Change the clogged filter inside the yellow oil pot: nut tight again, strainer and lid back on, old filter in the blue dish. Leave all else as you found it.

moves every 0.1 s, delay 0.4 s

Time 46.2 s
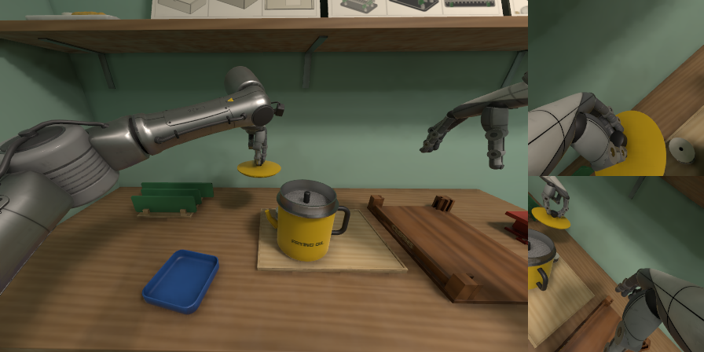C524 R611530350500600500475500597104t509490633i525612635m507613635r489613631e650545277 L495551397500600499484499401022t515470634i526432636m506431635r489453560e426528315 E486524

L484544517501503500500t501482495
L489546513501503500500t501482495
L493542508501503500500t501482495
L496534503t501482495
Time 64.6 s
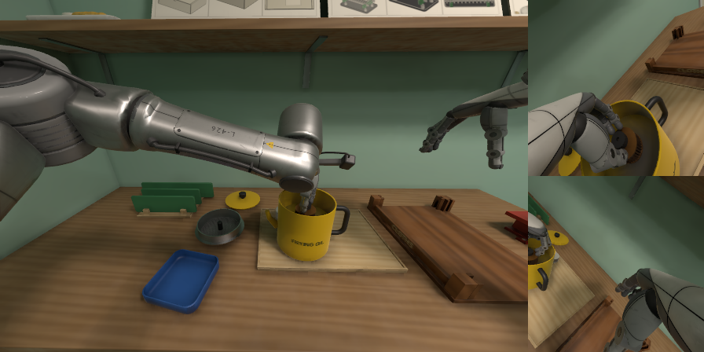C524 R611530350500600500475500597104t509490633i525612635m507613635r489613631e650545277 L531566355498600500446499416033t515474634i526425636m507425635r489457571e430509308 E486524

L500500498499554500500t500498500i500503500m500501500
L500499498499555500500t501495500i500506500m500505500e545530513
L500499497499553500500i500506500
L500499496499544500500t501495500i500506500m500505500
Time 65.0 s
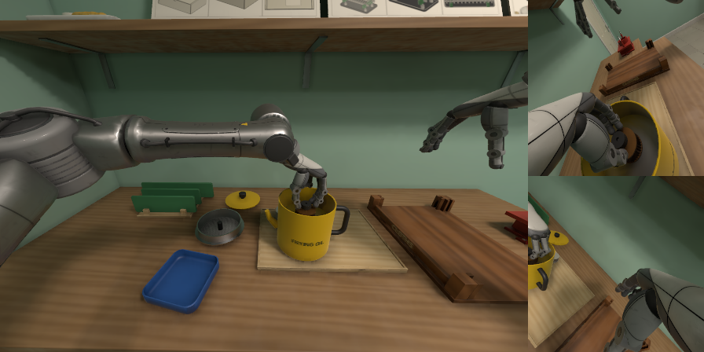C524 R611530350500600500475500597104t509490633i525612635m507613635r489613631e650545277 L531566355499600501402499479033t515474634i526425636m507424635r489457571e428526315 E486524

L499500496499532501500t500501500i499502500m500505500
L499500497499517501500m500505500
Lm500505500
Lt501492499i500505499m500500499
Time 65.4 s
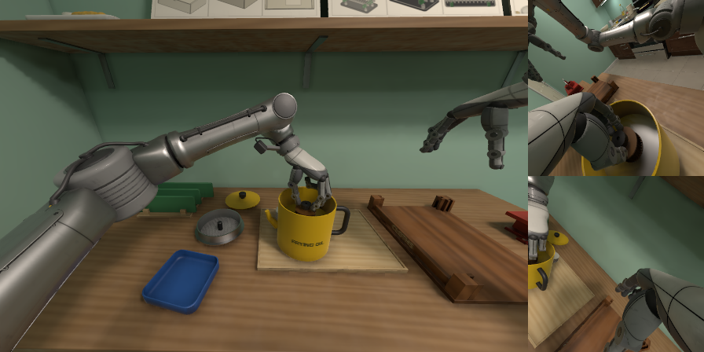C524 R611531350500600500475500597104t509490633i525612635m507613635r489613631e650545277 L531566355501600502416500554025t515470634i526431636m507429635r489457571e446535319 E486524

L499499499500499501500t501487497i500507498m500501498r500500497
L499499499500489500500t501491498i500504499m500500499e489497500
L500499498500477500500t501491498i499505499m500503499r500500497
L499499498500463500500t501490497i499505498r500500497
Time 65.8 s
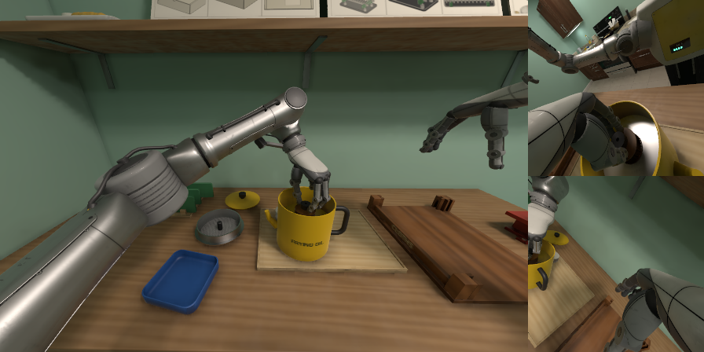C524 R610530350500600500475500597104t509490633i525612635m507613635r489613631e649545277 L531566354500600501429500571023t515472634i525432636m506434636r489457571e452536319 E486524

L499499499500451500500t501488497i499506498m500504499r500500497e451487495
L499498499501446499500t501487497i498507498r500500497
L500498499501446498500t501486497i498508498m500505499r500499497
L500498499501447498500t501485496m500505498r500499497e480456481
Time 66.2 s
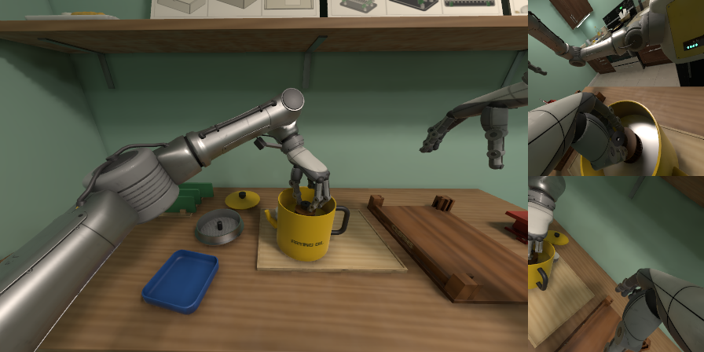C524 R610530350500600500475500597104t509490633i525612635m507613635r489613631e649545277 L531566355499600500415499552021t515470634i526433636m507433635r489456568e442534319 E486524

L499499499501448498500t501485496r500499497
L499499499501447499500t502485496r500499498
L499498499501446499500t502485496
L500499499501446499500t501485496i498508497r500498499e535467485
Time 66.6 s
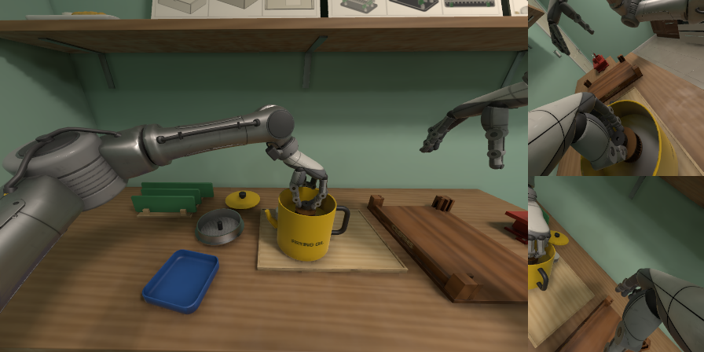C524 R611530350500600500475500597104t509490633i525612635m507613635r489613631e650545277 L531566355499600500403499476020t515470634i526433636m507433635r489456563e427519313 E486524

L499499499501446500500t501485496
L499498499501445501500
L499498499501446501500t501488497i499507498m500503499e558484487
L499498499501456501500t500495499i500503500m500501500
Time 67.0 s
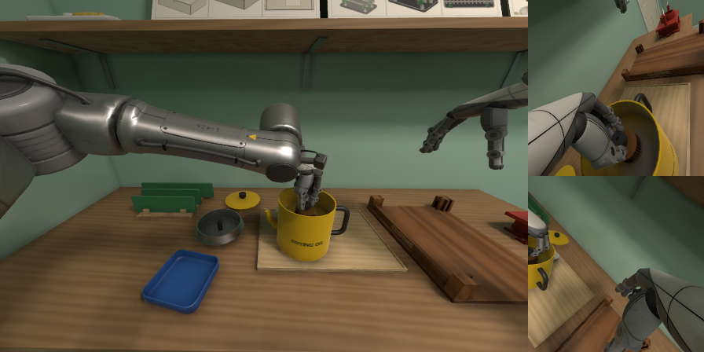C524 R611531350500600500475500597104t509490633i525612635m507613635r489613631e650545277 L531566355500600499449499414020t515469634i526433636m507433635r489455561e434502305 E486524

L499498499501467501500t500500499i500499500m500499500
L499499499501481501500t500501500
L499499499i500499500m500499500
Lt500501500i500499500m500499500
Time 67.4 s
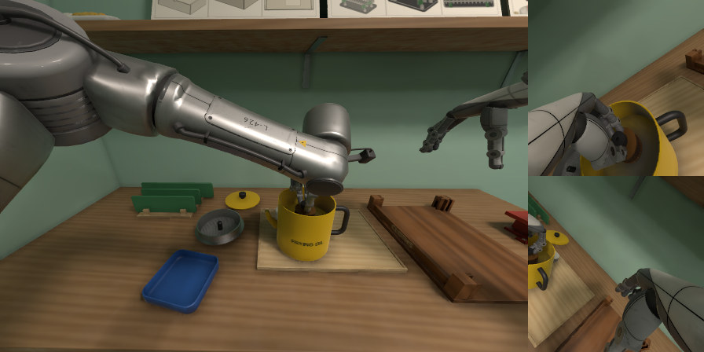C524 R611530350500600500475500597104t509490633i525612635m507613635r489613631e649545277 L530566355501600499517499402020t515469634i526433635m507433635r489453560e450496301 E486524

L499499499500501501500t500501500i500497500m500497500
L499499499500510501500t499504500i500493500m500494500r500502503
L500499499500522500500r500503506e480501504
L499499499500536499500t500501500r500503507
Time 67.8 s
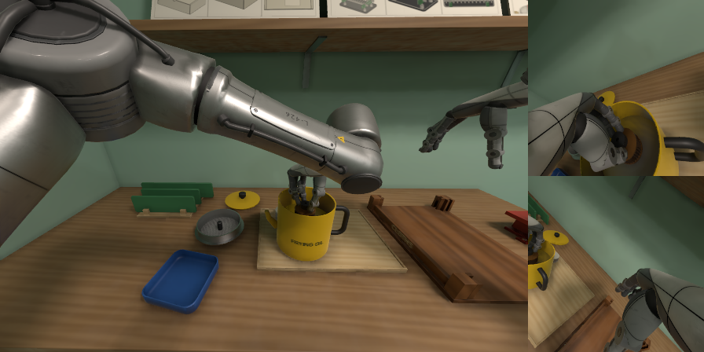C524 R610530350500600500475500597104t509490633i525612635m507613635r489613631e649545277 L530566355500600500547500412024t515472634i526432636m507432635r489453560e460495299 E486524

L499499498500548499500t500499500m500498501r500501506
L499499498500553500500r500500505e448519514
L500499498500555500500m500499500
L500499498500555499500
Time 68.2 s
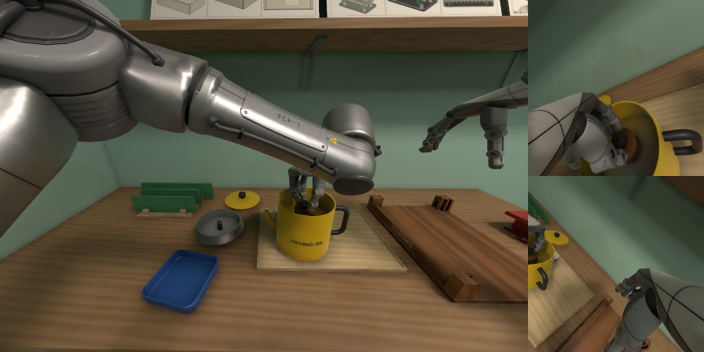C524 R610530350500600500475500597104t509490633i525612635m507613635r489613631e649545277 L530566355499600500532500405033t514475634i526426636m507427635r489455563e455495300 E486524

L500499499499554499500
L500498499499553499500
L500498499499553499500e493554523
L499499499499553499500
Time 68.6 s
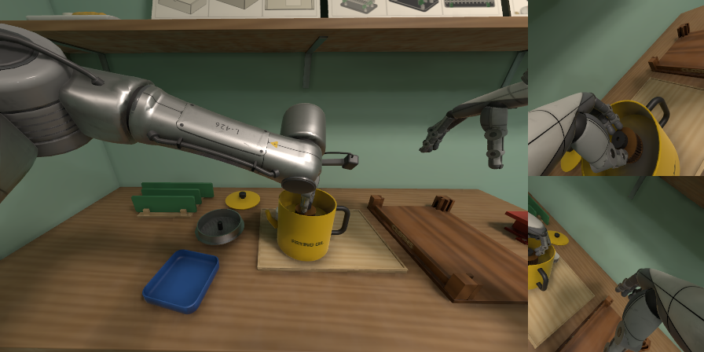C524 R611530350500600500475500597104t509490633i525612635m507613635r489613631e650545277 L531566355498600500449499414034t514474634i526425636m507425635r489456571e431505307 E486524

L499500498499554499500t500498500i500502500m500501500
L500499497499555500500t501495500i500506500m500504500
L500499497499554500500t501494500i500506500m500505500
L500499496499546500500t501495500i500506500m500505500
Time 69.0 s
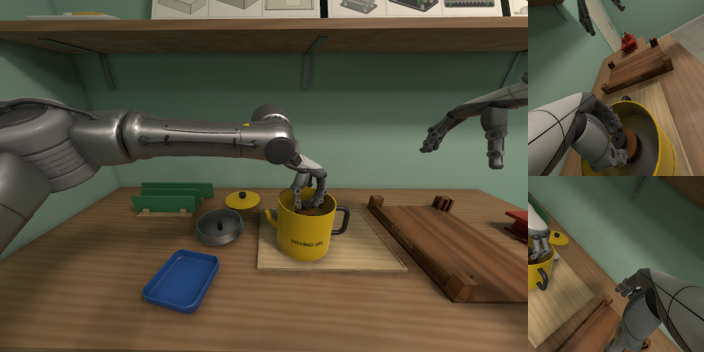C524 R611530350500600500475500597104t509490633i525612635m507613635r489613631e650545277 L531566355498600501403499475034t514474634i526425636m507425635r489456571e428525315 E486524

L500499496499534501500t500500499i500507500m500505500
L499499497499520501500t500500499i500507499m500505500
Li499502499m500505500
Lt501493499i499504499m500500499
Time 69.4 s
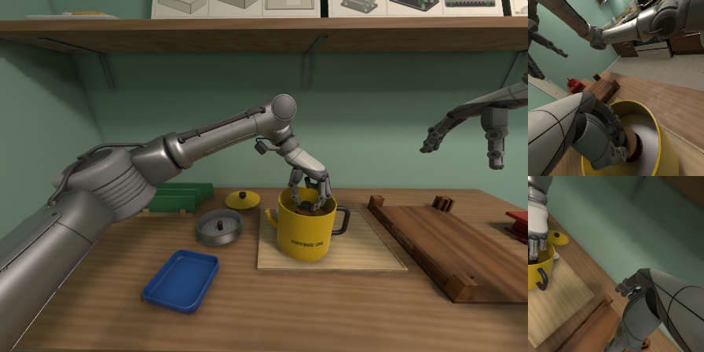C524 R611531350500600500475500597104t509490633i525612635m507613635r489613631e650545277 L531566355500600502414500552025t515470635i526430636m507429635r489456571e446536319 E486524

Lt501487497i499506498m500502498r500500497e505496499
L499499498500491500500t501487497
L500499498500479500500t501489498m500504499r500500497
L499498499500465500500t501488497i498506498r500500497e462496500
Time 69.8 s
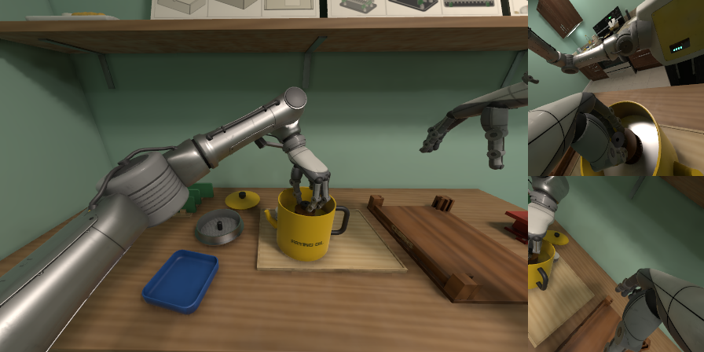C524 R610531350500600500475500597104t509490633i525612635m507613635r489613631e649545277 L531566354500600500430500571023t515472634i526433636m507433636r489456571e452536319 E486524

L499498499501453500500t501487497i498507498m500504499r500500497
L499498499501447499500t501486497i498508498m500505498r500500497e452478491
L499498499501446498500t501485496i498509497r500499497
L499499499501446498500t501486496r500499497
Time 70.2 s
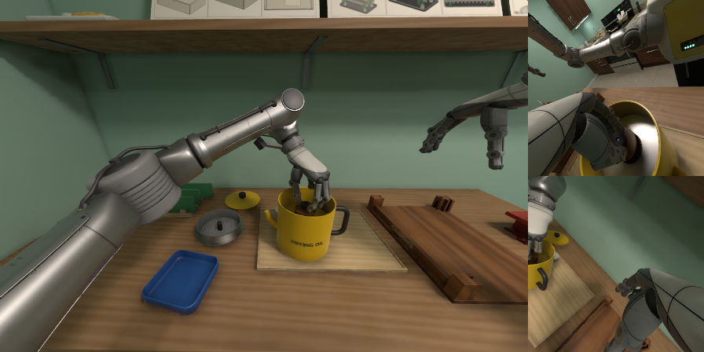C524 R610531350500600500475500597104t509490633i525612635m507613635r489613631e649545277 L531566354499600500416499554021t515470634i527434636m507433635r489456567e442535319 E486524

L500499499501448498500t501486496r500499497e492454480
L499498499501448498500t501486496r500499498
L499498499501446499500t501485496
L499499499501446499500t501486496r500499499
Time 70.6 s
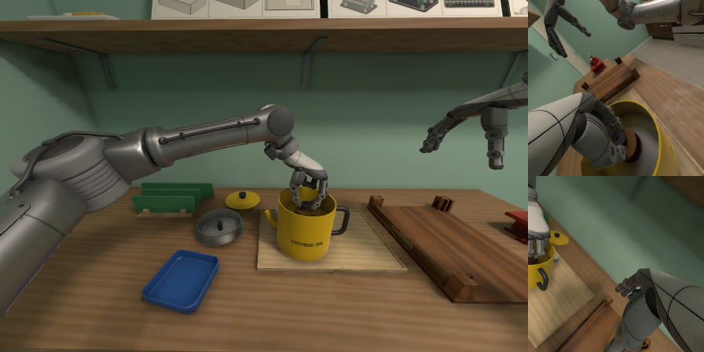C524 R611531350500600500475500597104t509490633i525612635m507613635r489613631e650545277 L531566355498600500402498479020t515469634i526433636m507432635r489455563e427521314 E486524

L499498499501445500500t501486496e542472488
L499498499501445500500t501486496
L499498499501446501500t501487497i499508498e557481487
L498498499501453501500t500494499i499504499m500502499
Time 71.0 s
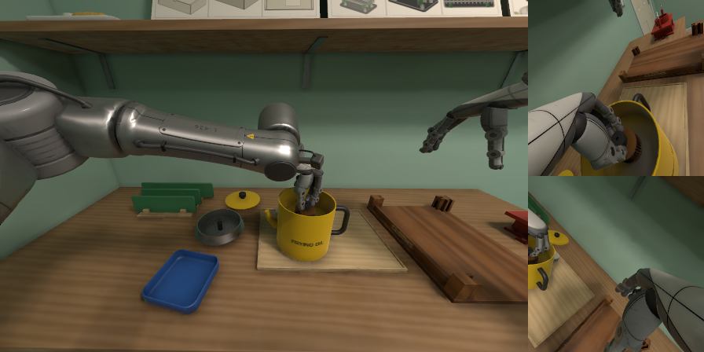C524 R611530350500600500475500597104t509490633i525612635m507613635r489613631e650545277 L531566355500600499446499416020t515469634i526434636m507433635r489454561e433505306 E486524

L498498499501464501500t500499500i500499500m500499500
L498499499501479501500t500500499
L498499499501492501500t500500499i500499500m500499500
Li500499500m500499500
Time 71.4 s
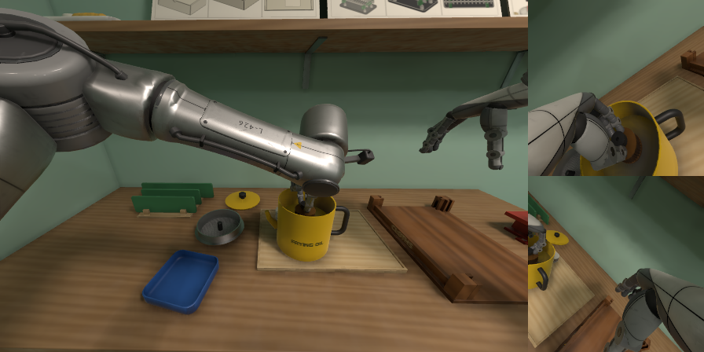C524 R610531350500600500475500597104t509490633i525612635m507613635r489613631e649545277 L530566355501600499522499402020t515469634i526434636m507433635r489454560e453497302 E486524

Lt500501500i500498500m500498500
Lt499504500i500494500m500494500r500501502
Li499493499r500501505
Lr500501506
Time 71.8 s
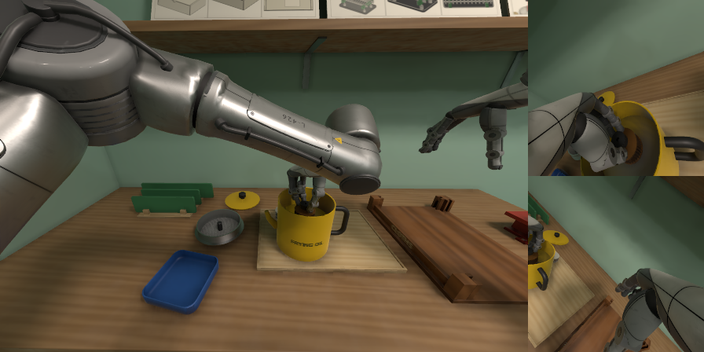C524 R610531350500600500475500597104t509490633i525612635m507613635r489613631e649545277 L530566355500600500547500412024t515472634i526432636m507431635r489454560e459496301 E486524

Lt500499500i500498500r500501506
L500499498500508500500r500501505
L500499498500519500500r500501504
L499499499500533500500e468504507
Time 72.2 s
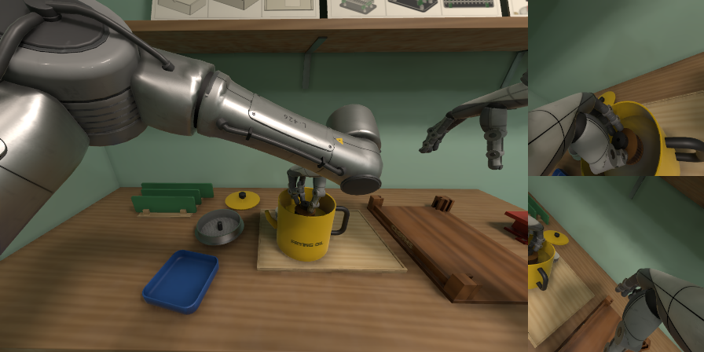C524 R610531350500600500475500597104t509490633i525612635m507613635r489613631e649545277 L530566355500600501547501412034t514475634i526426635m507426635r489455564e459496300 E486524

L499499499500546500500
L499499499500553500500r500500501
L500499499499554499500e452525513
L500499499499555499500
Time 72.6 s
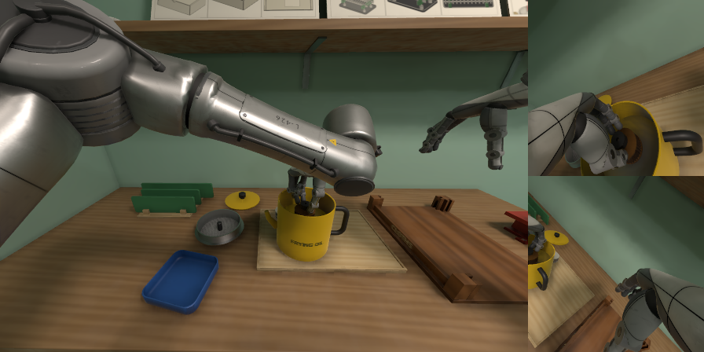C524 R610531350500600500475500597104t509490633i525612635m507613635r489613631e649545277 L530566355500600500528501404033t514474634i526425635m507425635r489456570e451497302 E486524

L500499498500555499500
L500499499500553499500
L500499499499552499500
L500499498499552499500
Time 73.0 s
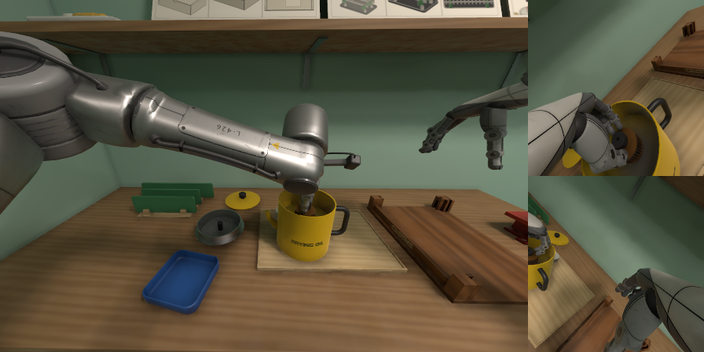C524 R610530350500600500475500597104t509490633i525612635m507613635r489613631e650545277 L531566355499600500453499412033t515474634i526425635m507425635r489456571e432506307 E486524

L499499498499554499500i500501500
L499499498499555500500t500497500i500504500m500503500
L500499497499555500500t501496500i500505500m500504500e555524512
L501500496499548500500t501496500i500505500m500504500
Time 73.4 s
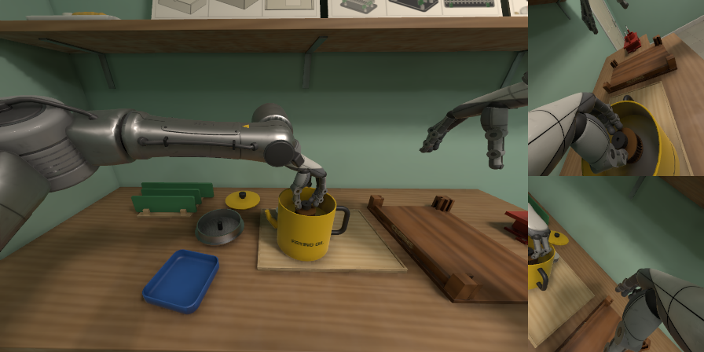C524 R611530350500600500475500597104t509490633i525612635m507613635r489613631e650545277 L531566355499600501404499472033t515474634i526425635m507425635r489456571e427523314 E486524

L500500496499537501500t501497500i500506500m500504500
L499499497499523501500t500501500i500506500m500504500
Li500506500m500504500
Li499501499m500505500
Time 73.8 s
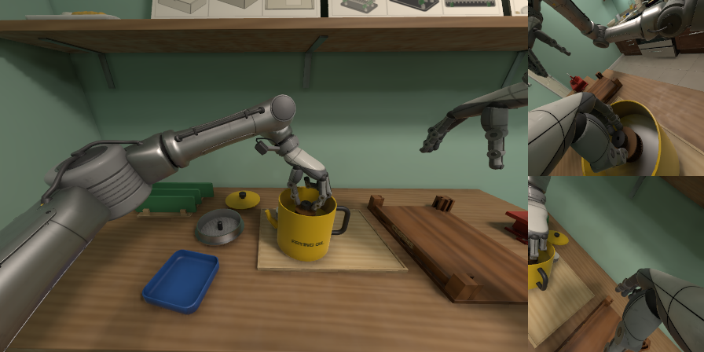C524 R611531350500600500475500597104t509490633i525612635m507613635r489613631e650545277 L531566355501600502413500549027t515471634i526429636m507428635r489456571e445534319 E486524

L499499498500500501500i499500499m500505500
L499500499500493501500t501494499i499505499m499501499
L499500499500482500500t501489498i499508499m499502498r500500497e480497501
L498499499500468500500t501487497m500503498
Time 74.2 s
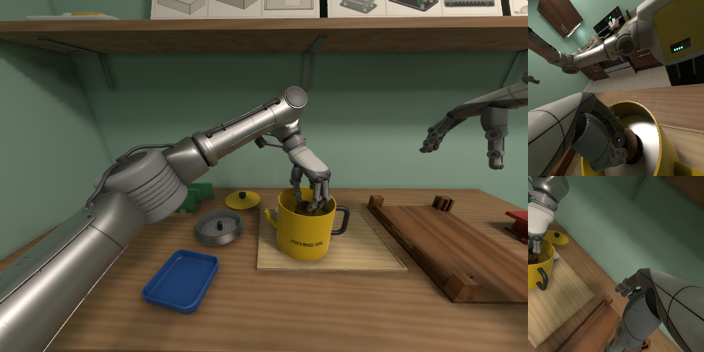C524 R610531350500600500475500597104t509490633i525612635m507613635r489613631e649545277 L531566354501600501429500571024t515473634i526434636m507433635r489456571e452535319 E486524

L498498499500455500500t501487497i499508497m500504498r500500497
L499499500501448499500t501487497i498509497m500505498r500500497e452481492
L499499499501446498500t501487497i498510497r500500497
L499499499501446498500t501487497r500500497e473456480
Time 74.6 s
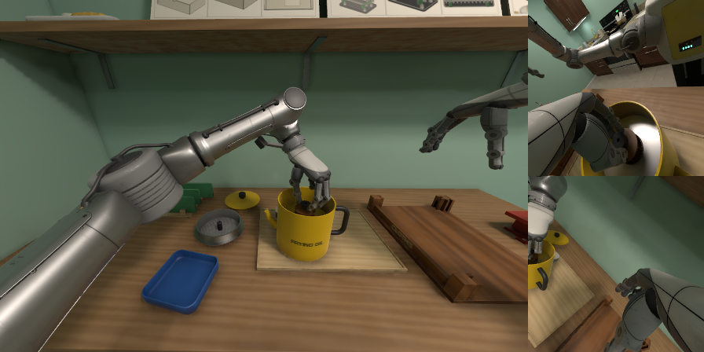C524 R610531350500600500475500597104t509490633i525612635m507613635r489613631e649545277 L531566354499600501418499557021t515471634i526435636m506434635r489456570e443533319 E486524

L499499499501447498500t501487497r500499497
L499499498501448499500t501486497r500499497
L499499498501449499500t501486497r500499497
L499499498501448499500t501486496
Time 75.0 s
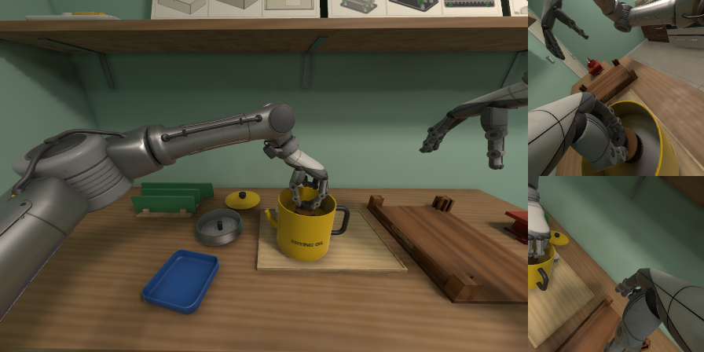C524 R611530350500600500475500597104t509490633i525612635m507613635r489613631e650545277 L531566355498600500401499484020t515471634i526435636m507434635r489456566e428520313 E486524

L499499498501447499500t501487496r500499498e540470485
L499499498501446500500t501487496
L499499498501445501500t501487496r500499499
L499499498501450501500t500493498i499506498m500502499e557488487
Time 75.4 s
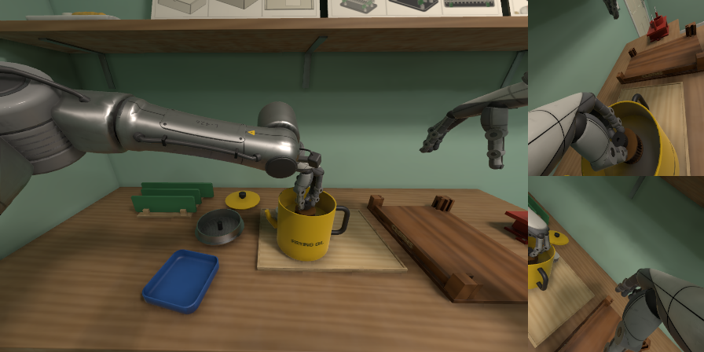C524 R611530350500600500475500597104t509490633i525612635m507613635r489613631e650545277 L531566355499600499441499419020t515471634i527435636m507435635r489455562e433502305 E486524

L499499498501461501500t500499500i500501500m500501500r500500501
L500499498501474501500t500500501i500499500m500499500r500501501
L499499498500487501500t500501500i500499500m500499500
L499499498i500499500m500499500
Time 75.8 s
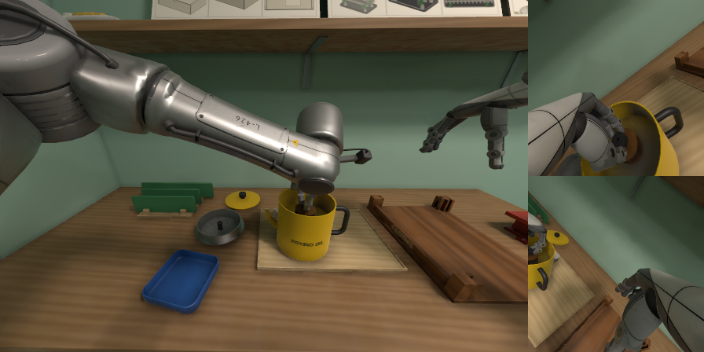C524 R611530350500600500475500597104t509490633i525612635m507613635r489613631e649545277 L530566355501600500517500401020t515471634i527435636m507435635r489454560e453493299 E486524

Li500499500m500499500
L500499498501506500500t499504500i499495500m500496500
L500499499501517500500t499505500i499491499m500493500r500501504
L499499499500529500500t499503500i499492499r500501506
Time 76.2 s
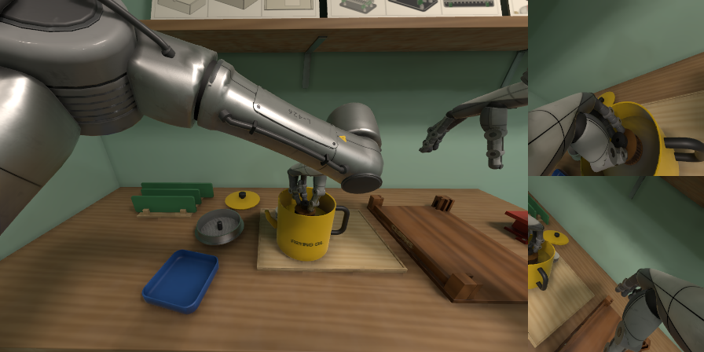C524 R610531350500600500475500597104t509490633i525612635m507613635r489613631e649545277 L530566355500600500547500412024t515473634i527433636m507433635r489455561e461493297 E486524

L499499499499542500500t500500501r500502507e458507511
L499499498499551500500t500498500i500499500r500501505
L499499498500554499500t500497500r500500504e449522515
L500499499500555499500i500501500
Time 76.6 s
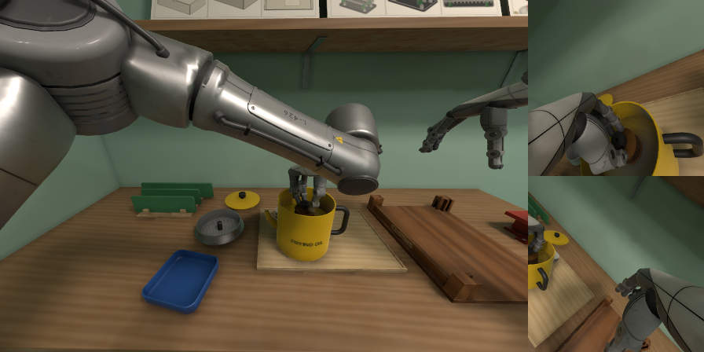C524 R610530350500600500475500597104t509490633i525612635m507613635r489613631e649545277 L530566355500600501532501405034t514476634i526427636m507427635r489456564e454494299 E486524

L500499499500554499500
L500499499500552499500
L500498499500552499500e485552524
L500498498499552499500
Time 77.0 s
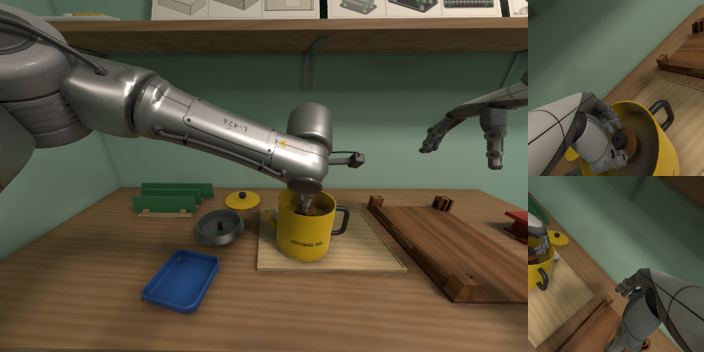C524 R610531350500600500475500597104t509490633i525612635m507613635r489613631e650545277 L531566355499600500459500409034t514475634i526424635m507425635r489457571e434501305 E486524

L499500498499553499500
L499499498499555500500t500498500i500502500m500502500
L499499498499555500500t501495500i500505500m500505500
L500499497499552500500i500505500
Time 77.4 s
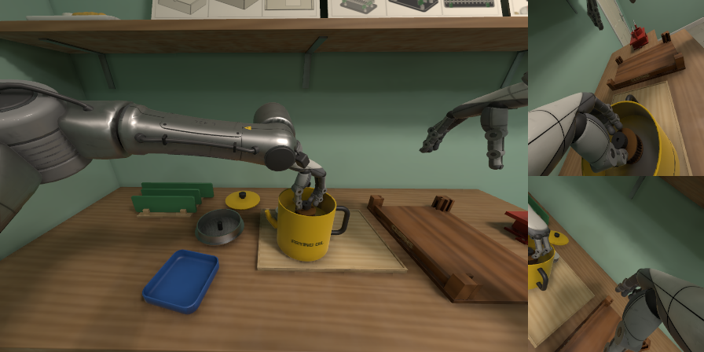C524 R611530350500600500475500597104t509490633i525612635m507613635r489613631e650545277 L531566355499600501407499464033t515474634i526425635m507425635r489456571e427520313 E486524

L500499496499542500500t501496500i500505500m500505500
L500499496499529501500t500501500i500505500m500505500
L499499497499514501500i500505500m500505500
Li500503500m500499500
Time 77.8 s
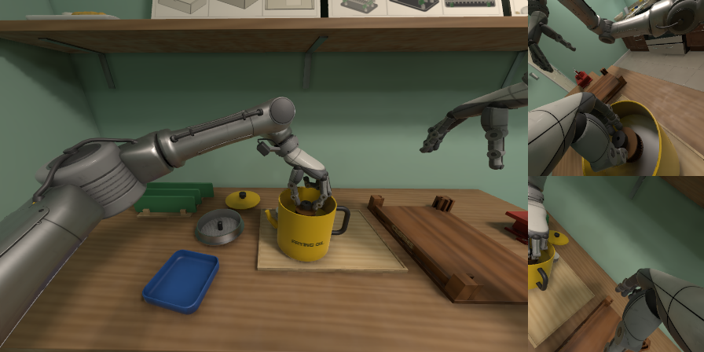C524 R611531350500600500475500597104t509490633i525612635m507613635r489613631e650545277 L531566355500600502409500542026t515471634i526428635m507429635r489456571e443535319 E486524

L499499498500501501500t501492498i499501499m500501499
L499499498500497501500t502486497i499503498m500503498r500500497e502495499
L499499499500487500500t502483496i499506498m500507498
L499499499500474500500t501484496r500500497
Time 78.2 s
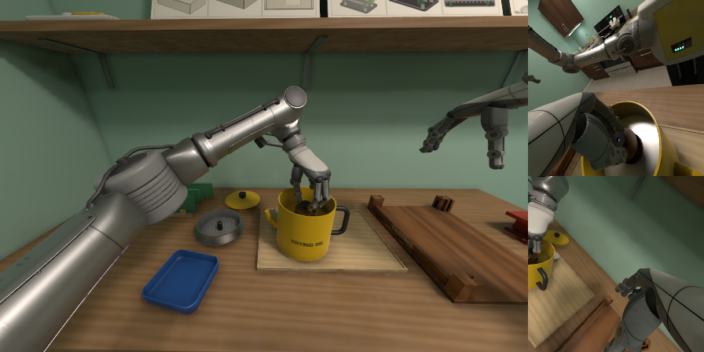C524 R610531350500600500475500597104t509490633i525612635m507613635r489613631e649545277 L531566354501600500429500571023t515472635i526433636m507433636r489456571e452536319 E486524

L499499498501460500500t501485496r500500497
L499499499501450499500t501485496m499506497r500500497e449484494
L499499499500446498500t501485496r500500497
L499498499500446498500t501485496r500499497
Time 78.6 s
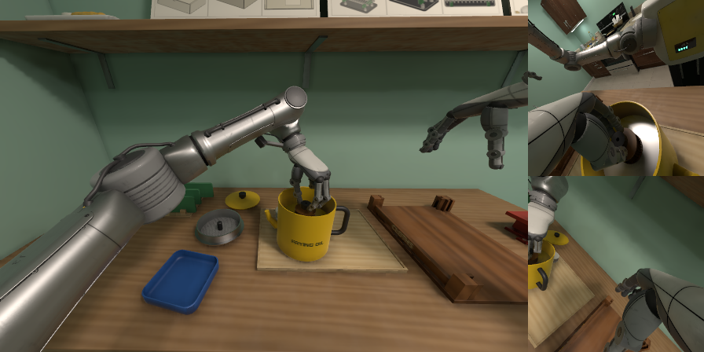C524 R610531350500600500475500597104t509490633i525612635m507613635r489613631e649545277 L531566354499600500421499561020t515470634i526433635m507433635r489456568e446534319 E486524

L500498499501447499500t501486496r500499497e483453479
L500499499501448499500t501486496r500499497
L500499498501447499500t501486496
L499499499501446499500t501485496r500499498
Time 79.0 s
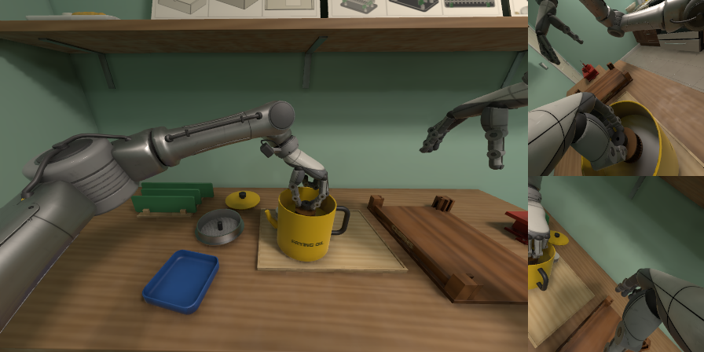C524 R611530350500600500475500597104t509490633i525612635m507613635r489613631e650545277 L531566355499600500400499491020t515469634i526433635m506433635r489456565e428523314 E486524

L499499499501446500500t501486496e537468485
L499498499502446500500t501486496r500499499
L499498499502445501500t501486497i498507498
L499498499501448501500t500490498i499505499m500504499e557486487
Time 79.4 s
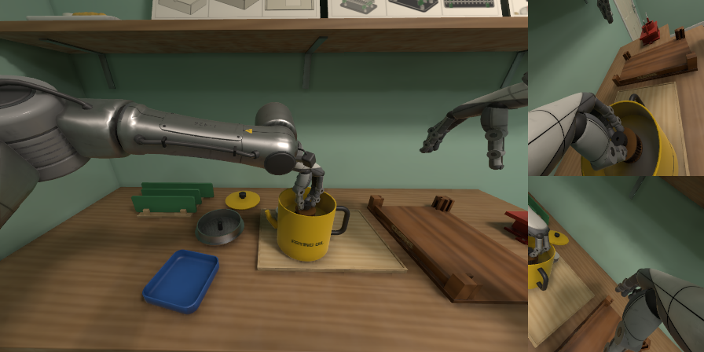C524 R611531350500600500475500597104t509490633i525612635m507613635r489613631e650545277 L531566355499600499436499423020t515469634i526433635m506433635r489455561e431505306 E486524

L499499499501458501500t500497500i500501500m500501500
L499498499501470501500t500500499i500499500m500499500
L499499499501484501500
Lt500500499i500499500m500499500
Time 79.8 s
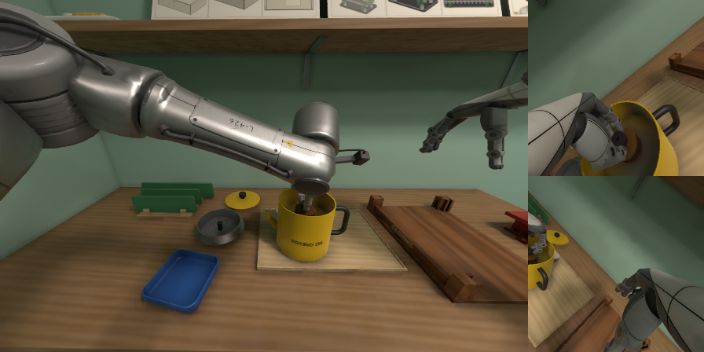C524 R611530350500600500475500597104t509490633i525612635m507613635r489613631e649545277 L530566355501600500511499401020t515469634i526433635m506433635r489454560e451495301 E486524

L499499499500499501500t500501500i500498500m500499500
Lt500503500i500496500m500497500
Lt499504500i500493500m500494500r500502504
L499499498i500495500r500501506
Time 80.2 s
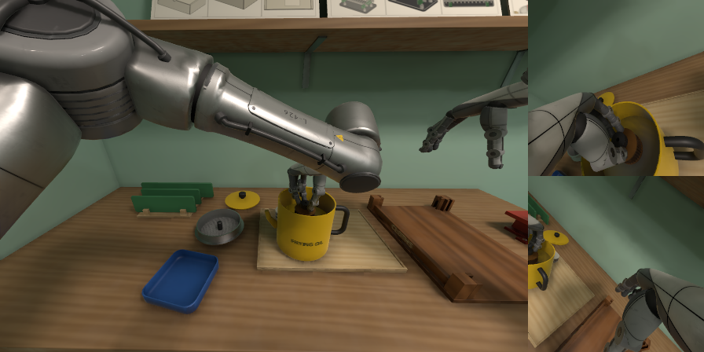C524 R610530350500600500475500597104t509490633i525612635m507613635r489613631e649545277 L530566355501600501547500411023t515471634i526432636m506432635r489454560e460494299 E486524

L499498498500504500500t500501500m500496500r500501506
L499498499500515500500t500499500r500501506
L499499499500528500500r500501505e473502506
L499500499500541500500
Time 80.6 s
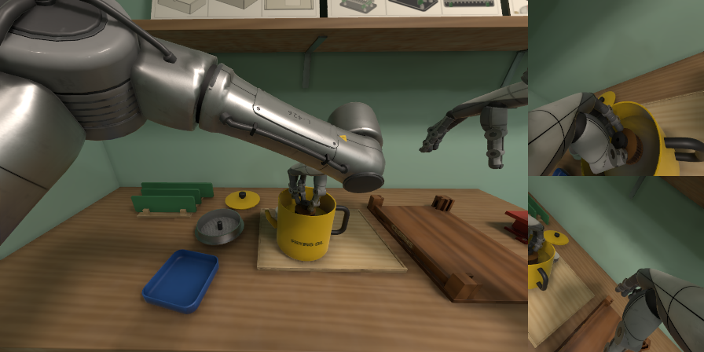C524 R610530350500600500475500597104t509490633i525612635m507613635r489613631e649545277 L530566355500600500547500412032t514475634i526426636m506427635r489455562e460494299 E486524

L499499498500550499500
L499499498500554499500e449522515
L500499499500555499500r500500501
L500499498499555499500
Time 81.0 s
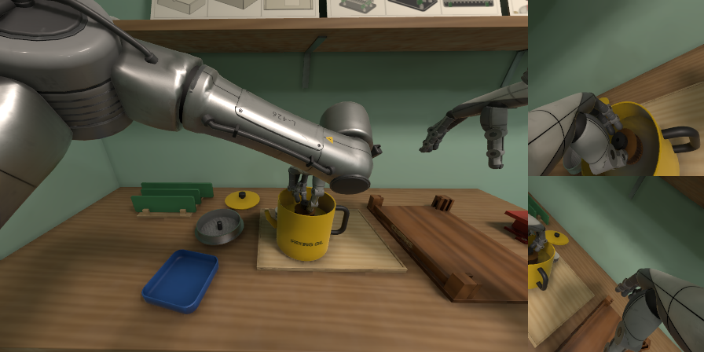C524 R610530350500600500475500597104t509490633i525612635m507613635r489613631e649545277 L530565355499600500519500402034t514475634i526425636m506425635r489456570e449495301 E486524

L500499498499554499500
L500498499500553499500e486549522
L500499499500552499500e500557525
L499500499499553499500
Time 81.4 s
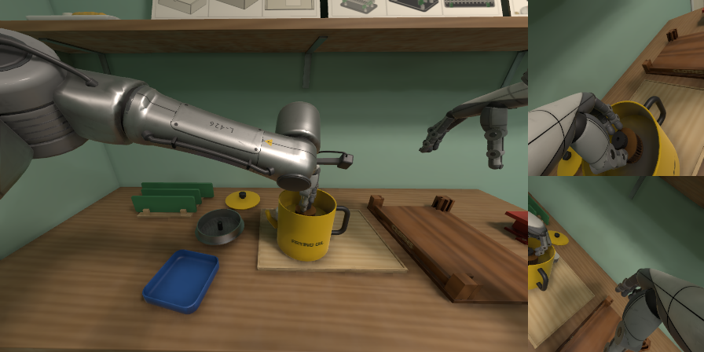C524 R611530350500600500475500597104t509490633i525612635m507613635r489613631e650545277 L531566355498600500442499418034t515474634i526425636m506425635r489456571e430506307 E486524

L499500498499554500500t500499501i500503500m500502501
L500499497499555500500t501496501i500506500m500504501
L500499497499552500500t501495500i500506500m500505500
L500500496498542501500t501494500i500506500m500506500
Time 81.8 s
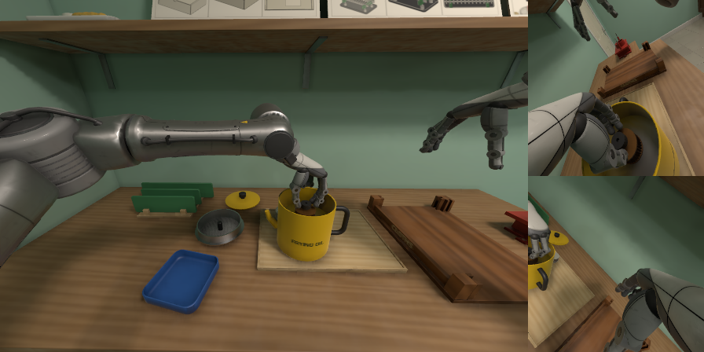C524 R611530350500600500475500597104t509490633i525612635m507613635r489613631e650545277 L531566355499600502401499483034t515474634i526425636m506425635r489456571e429527316 E486524

L500500496499529501500t501495500i500506500m500506500e543499498
L499499497500514501500t500500499i500506500m500506500e525495498
Lt500500499i499501499m500503499
L499499498t501491498i499504498r500500499
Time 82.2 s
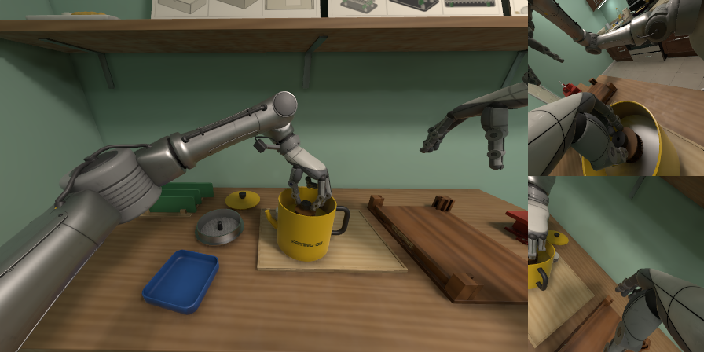C524 R611531350500600500475500597104t509490633i525612635m507613635r489613631e650545277 L531566355501600502413500550026t515471635i526430636m506428636r489456571e443535319 E486524

L499499499500497500500t502484497i499506498m500504498r500500497
L499499499500487500500t502485497
L500499498500474500500t501486497m500505498r500500497
L500498498500460500500t501487497i498507498r500500497e457495499
